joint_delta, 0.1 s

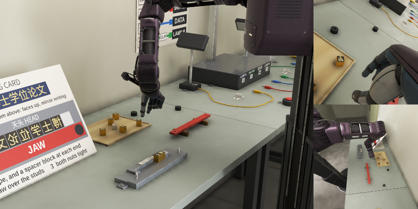R joints 87 30 -146 101 74 -74 -152, 382 -278 886, 22 -13 -97, -54 -84 -1, 15, tips 12 20 104, 13 59 106, 5 37 62, -9 34 55, -18 33 50. Torso joints 804. Base. Camera 489 1350 1448, -8 -95 -31, -100 8 3

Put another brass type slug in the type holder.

R479595485554264487434499t500500500i500500500m500499499l500500500 B500500500
